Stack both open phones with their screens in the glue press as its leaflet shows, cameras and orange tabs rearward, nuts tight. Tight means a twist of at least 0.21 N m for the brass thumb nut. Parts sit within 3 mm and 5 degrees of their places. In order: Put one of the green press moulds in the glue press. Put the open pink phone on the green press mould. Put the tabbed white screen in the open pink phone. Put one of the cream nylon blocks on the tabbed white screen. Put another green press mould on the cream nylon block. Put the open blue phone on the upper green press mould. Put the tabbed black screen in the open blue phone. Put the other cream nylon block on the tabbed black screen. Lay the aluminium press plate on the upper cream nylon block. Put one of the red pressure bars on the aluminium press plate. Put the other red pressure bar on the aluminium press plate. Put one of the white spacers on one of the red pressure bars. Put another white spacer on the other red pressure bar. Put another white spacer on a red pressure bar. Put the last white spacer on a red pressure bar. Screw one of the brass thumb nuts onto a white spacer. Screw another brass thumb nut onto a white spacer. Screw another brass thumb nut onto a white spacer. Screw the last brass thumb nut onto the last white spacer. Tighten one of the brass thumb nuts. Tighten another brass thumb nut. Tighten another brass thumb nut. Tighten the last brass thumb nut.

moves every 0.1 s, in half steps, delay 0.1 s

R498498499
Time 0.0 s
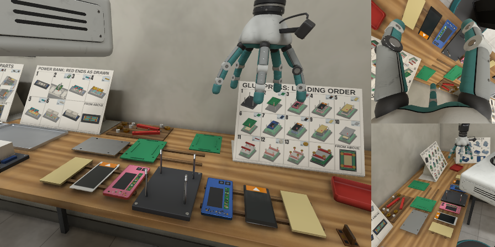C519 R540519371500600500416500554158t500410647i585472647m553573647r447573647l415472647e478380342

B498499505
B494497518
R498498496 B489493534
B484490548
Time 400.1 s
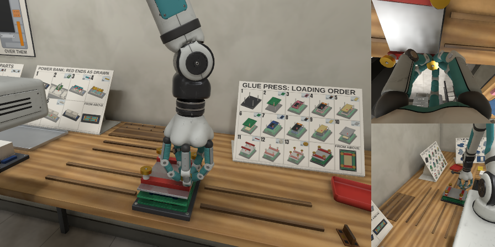C519 R503568359500600500548500412020t500484644i514494645m514510644r494519645l482493645e450419349

R498496496501504498500t501514491i481515484m473492484r503470482
R498496496501516498500
R499496495500528500500t501514492i481515485m473493485r502469482
R498496496500534500500t501514492i482515485m472494485r501468482
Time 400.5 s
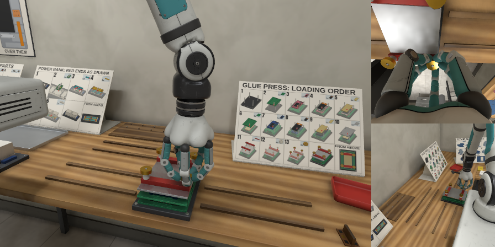C519 R503568359500600500542500409019t500484644i514494644m514510644r494519645l481493645e450419349

R496496495498534499500t501514491m472495485l529503481
R496496495498522499500t501514491i484516486r500467481l531501481
Rt501514491i485518486r499466481
R495498497t501515491i484520486m481488486
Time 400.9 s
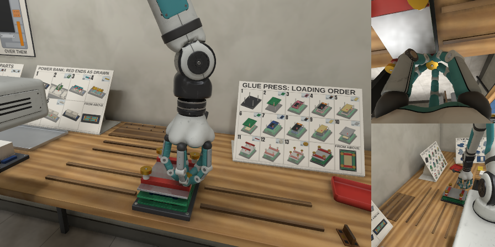C519 R503567359500600500526500403020t500483644i513492644m507516644r494518645l479495646e450419350

hold
Rt501515491i484521485m482487486l531501480
hold
R495498497500508500500t501512493i486515488m486490490r502474486l524504486
R495498497500522500500t500504498i495505497m495496497r502492497l509501496
R495498497501536498500t500499500i501500500m499500500r499500500l500501500
R497498498501542498500m499501500r498500500l500499500
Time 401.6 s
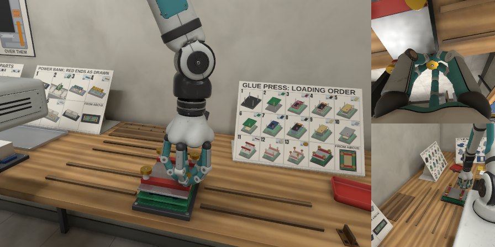C519 R503567359500600500520500402021t500482645i513491645m509515645r495519645l479495646e450418349

R497494498500538500500i501502500l500498500
R496482500t500500499i501502500m498502499r497499500l500498500
R497468501500494500500t500499499i501501499m499502498r497500499l498498499
R498470503500456500500i501500499m500501499l498499500
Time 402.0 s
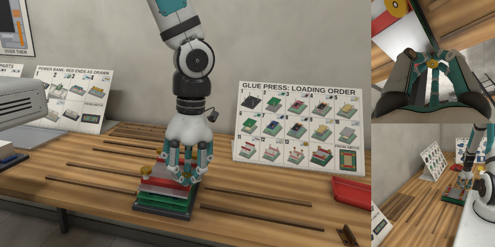C519 R503566358500600500497500400025t500480645i516491646m509518646r493520646l478494646e448417349

R501480510500426500500t500498501i505500500m503502501r497501501l499499500
R503490518500406500500t500497502i506500502m504502502r496501502
R506494522500396500500t500497502i506501502m504502502r496500502
R504498524500394500500m503501501r496500501
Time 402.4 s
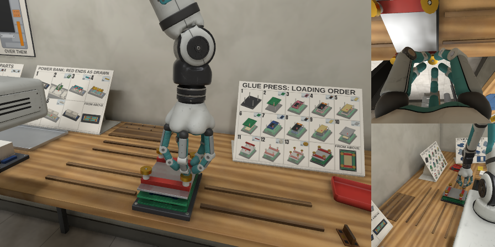C519 R503561361500600500546500411029t500478645i520491645m511519645r489521646l476493646e445415350

R503500523500392500500t500498500
R503500523500392500500m502500500
R504498524500392500500t500499500i501500500
R504498524500392500500
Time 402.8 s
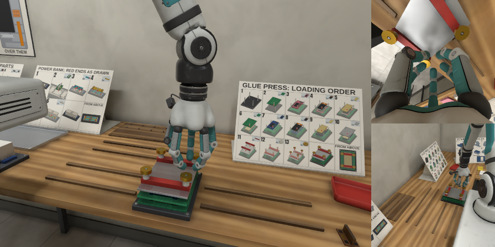C519 R505561366500600500596500474034t500475646i523492647m514520646r486521647l476493646e446416352

R503498523500392500500
R503498525500392500500
R504498524500392500500
R504500524500394500500
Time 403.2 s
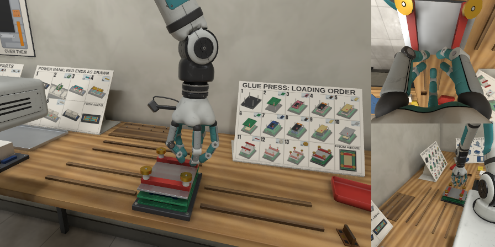C519 R506561371500600500584500554034t500475646i524492647m515520646r485521647l476493646e447417355

R503500523500394500500
R503498523500392500500
R504498524500392500500
R504498524500392500500
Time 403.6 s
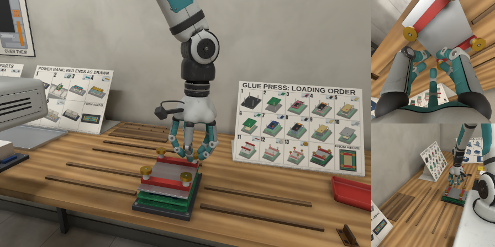C519 R507561377500600500517500598034t500475646i524492647m515520646r485521647l476493646e447418357

R504498524500392500500
R503498523500392500500
R501502522502392501500
R501508517502394501500
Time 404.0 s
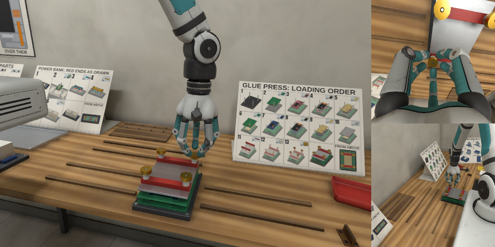C519 R508561382500600499439500579034t500475646i524492647m515520646r485521647l476493646e448419360

R502512513501398498500
R501514505501408498500
R499516502500420500500
R498516499500442500500
